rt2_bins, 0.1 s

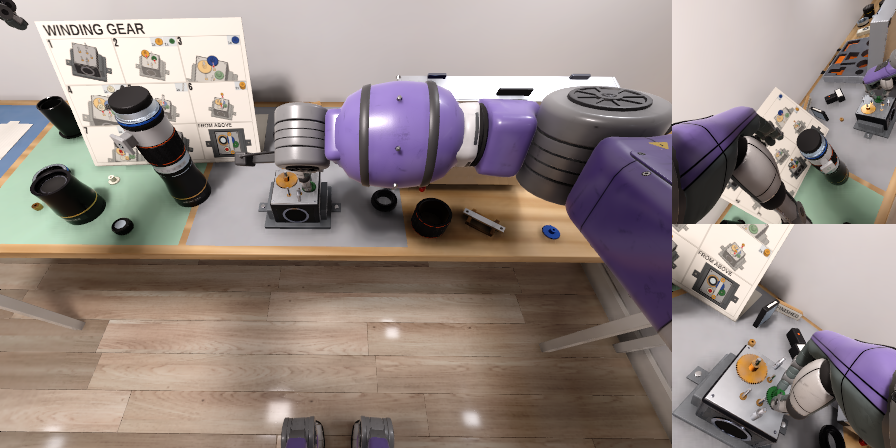R 515 55 98, 0 0 -100, 100 -1 0, 1, tips 16 35 125, 16 59 126, 6 45 65, -10 42 57. L 482 422 374, 0 0 -100, -86 50 0, 96, tips 15 12 123, 21 -106 124, 4 -106 125, -13 -107 122. Base. Head 0 57. Camera 138 0 523, 54 0 -84, 0 -100 0

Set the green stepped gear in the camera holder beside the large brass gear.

0 128 128 128 128 128 128 246 128 126 128 128 129 128 128 128 128 128 128 128 128 128 128 128 128 128 0 128 128 128 128 128 128 128 128 128 128 128 128 128 128 128 128 128
